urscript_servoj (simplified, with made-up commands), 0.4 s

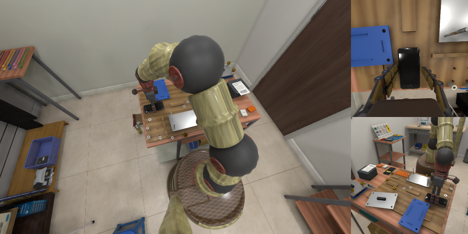R joints -24 12 26 95 0 46 111, 531 225 47, 0 -1 -100, -100 -6 1, 74. Torso joints 108. Camera 41 181 760, 46 -10 -88, -21 -98 0
servoj([-0.4245, 0.2181, 0.4600, 1.6643, -0.0087, 0.8022, 1.9446])
rq_move(113)
set_torso([0.108])

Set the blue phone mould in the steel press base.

servoj([-0.3756, 0.2370, 0.4168, 1.6025, 0.0007, 0.8818, 1.5447])
rq_move(36)
